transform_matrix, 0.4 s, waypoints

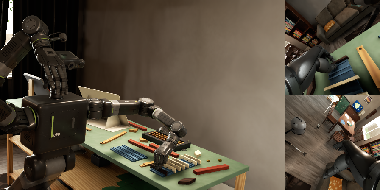R 422 -272 1362, 0 0 -100, 100 0 0, 96, tips 15 -12 123, 21 106 124, 4 106 125, -13 107 122, -28 104 102. L 400 368 895, 0 -8 -100, 4 100 -8, 0, tips 15 -38 125, 16 -56 126, 6 -44 71, -10 -41 63, -21 -40 57. Base. Camera 1371 -877 1572, -66 73 -19, 73 68 7
right matrix: 0.000 1.000 -0.003 0.422 1.000 0.000 0.000 -0.272 0.000 -0.003 -1.000 1.362; gripper: 0.096; thumb: 0.015 -0.012 0.123; index: 0.021 0.106 0.124; middle: 0.004 0.106 0.125; ring: -0.013 0.107 0.122; little: -0.028 0.104 0.102
left matrix: -0.999 0.039 -0.002 0.400 0.039 0.996 -0.080 0.368 -0.001 -0.080 -0.997 0.895; gripper: 0.000; thumb: 0.015 -0.038 0.125; index: 0.016 -0.056 0.126; middle: 0.006 -0.044 0.071; ring: -0.010 -0.041 0.063; little: -0.021 -0.040 0.057
base: 0.000 0.000 0.000

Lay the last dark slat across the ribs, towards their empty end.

right matrix: 0.000 1.000 -0.001 0.422 1.000 0.000 0.001 -0.272 0.001 -0.001 -1.000 1.362
left matrix: -0.999 0.039 -0.002 0.399 0.039 0.996 -0.080 0.368 -0.001 -0.080 -0.997 0.916; thumb: 0.015 -0.042 0.123; index: 0.016 -0.053 0.125; little: -0.021 -0.040 0.058
